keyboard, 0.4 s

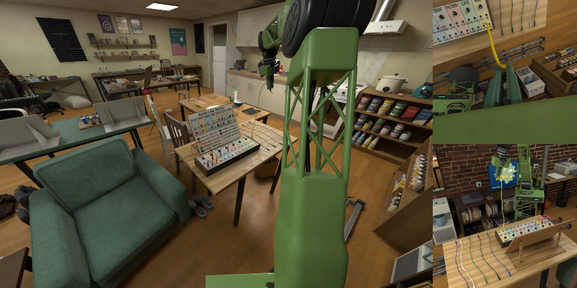R 314 216 869, 25 97 7, 76 -24 60, 9. Base. Head -2 35. Camera 1493, 0 57 82, 100 0 0

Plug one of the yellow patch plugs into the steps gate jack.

> d3 r1 w2 x8 B -3 3 0.1
